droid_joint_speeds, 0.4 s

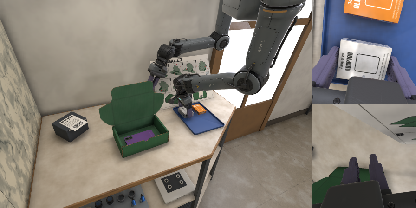R joints -10 17 -21 106 -29 -61 120, 401 -113 961, 38 23 -90, -81 -38 -44, 20. L joints -9 -7 -40 72 -9 -75 -104, 185 -82 824, -23 -12 -97, -47 88 0, 83. Torso joints 667. Base. Camera 308 797 1449, 5 -83 -56, -100 -8 3

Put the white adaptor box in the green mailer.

[0.00, 0.00, 0.00, 0.00, 0.00, 0.00, 0.00, 0.78, 0.00, 0.00, 0.00, 0.01, 0.00, -0.01, 0.00, 0.21, 0.000, 0.000, 0.000, 0.000]
